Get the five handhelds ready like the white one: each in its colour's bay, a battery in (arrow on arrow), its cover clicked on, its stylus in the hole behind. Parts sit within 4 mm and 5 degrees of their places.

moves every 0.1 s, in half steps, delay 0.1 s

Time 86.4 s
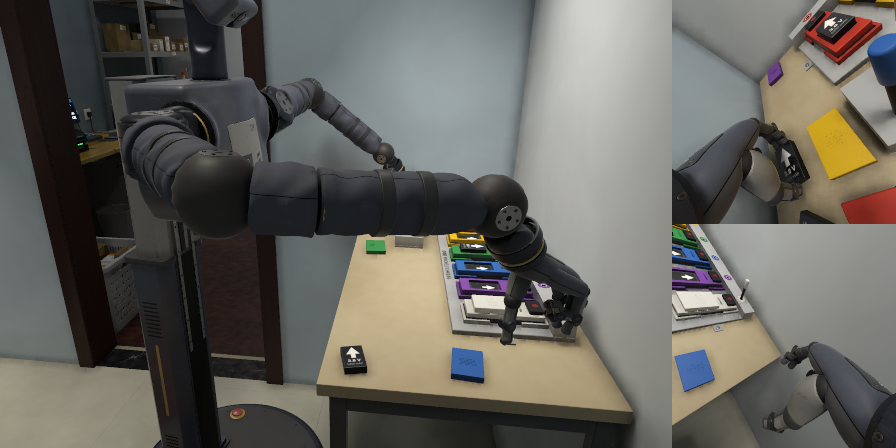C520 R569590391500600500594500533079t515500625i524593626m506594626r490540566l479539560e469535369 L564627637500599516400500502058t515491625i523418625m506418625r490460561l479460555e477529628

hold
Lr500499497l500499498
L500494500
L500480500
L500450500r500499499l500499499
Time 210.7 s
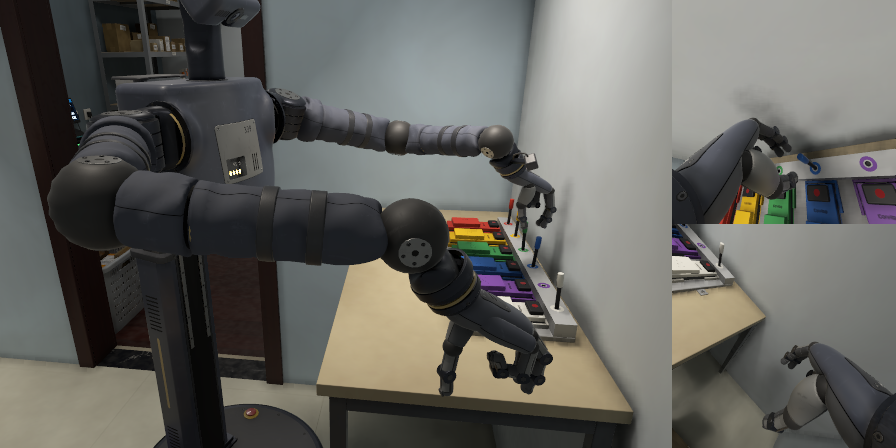C520 R543590363500600500599500513079t515500625i524593626m506594626r490540566l479539560e441535363 L613594510503600499403503476030t515476624i524431626m506431626r490460566l478461559e541554569

L406502582500526502500
L398500588500528502500
L392502590500530502500
L392502590499530504500
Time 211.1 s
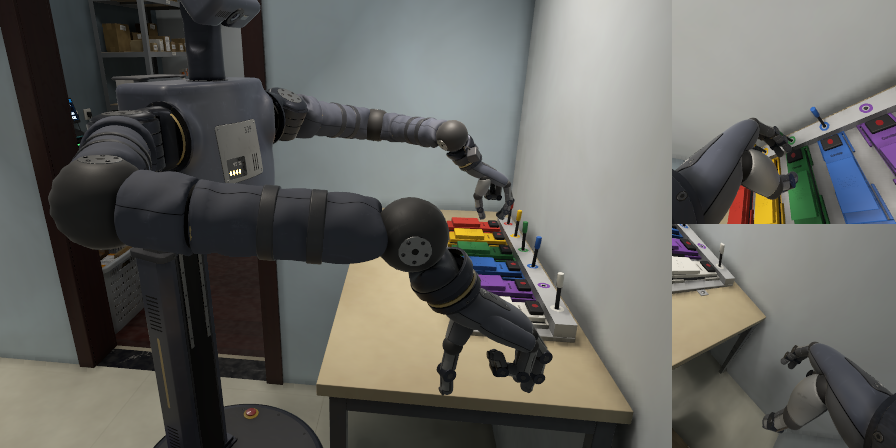C520 R543590364500600500599500513079t515500625i524593626m506594626r490540566l479539560e441535363 L589594530503600499400503499030t515476624i524431626m506431625r490460566l478461559e522546600

L392502590501530504500
L394500589500530502500
L394502589500530502500e364390557
L396502589500530502500e360396535
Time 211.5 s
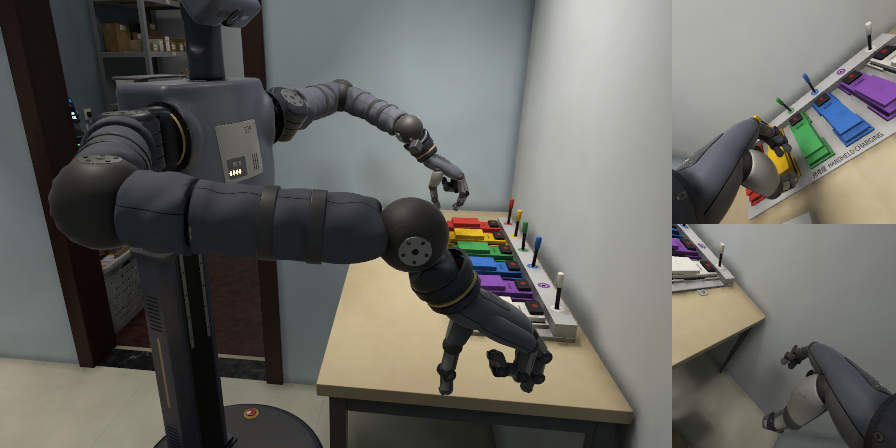C520 R543590364500600500599500513079t515500625i524593626m506594626r490540566l479539560e441535363 L569594547502600500402502518030t515476624i524431626m506431625r490460566l478461559e502530615

L401502583500528502500
L418502571500524502500
L442502551500518502500
L466506531500510502500
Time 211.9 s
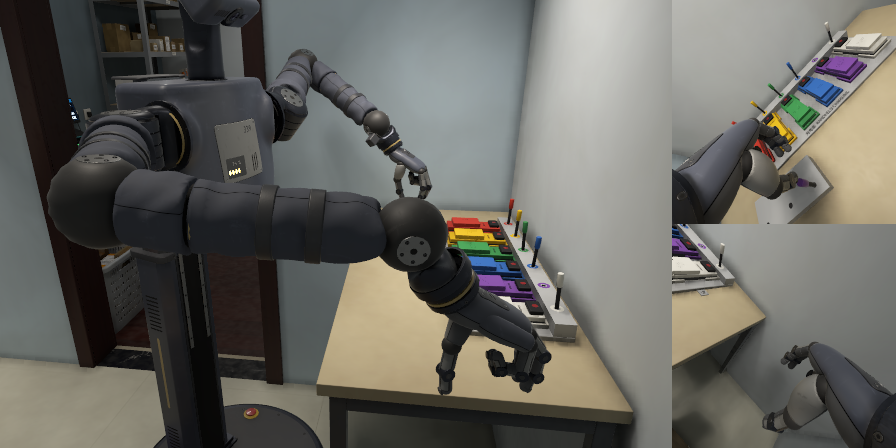C520 R543590364500600500599500513079t515500625i524593626m506594626r490540566l479539560e441535363 L549594564501600500407501537030t515476624i524431626m506431625r490460566l478461559e474509619

L485514514
L495518505
L500514502
L500508502
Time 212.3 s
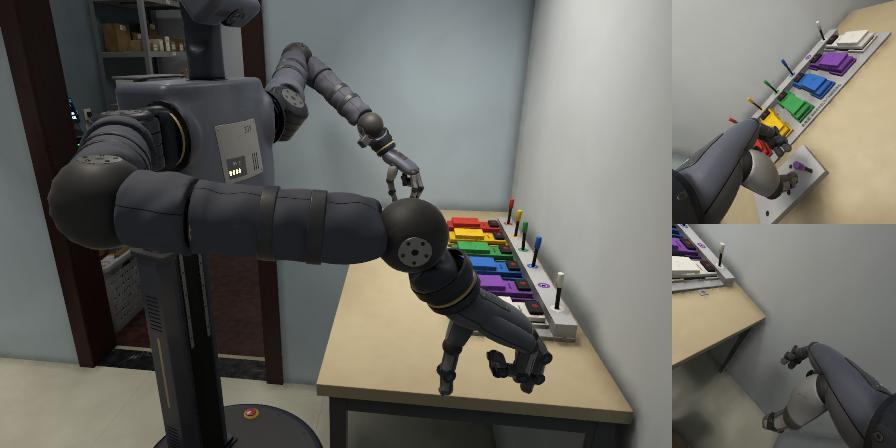C520 R543590363500600500599500513079t515500625i524593626m506594626r490540566l479539560e441535363 L545596566500600500408500540030t515476624i524431626m506431625r490460566l478461559e470504617

hold
hold
hold
hold
L500512498500502500500t500494500i500506500m500505500
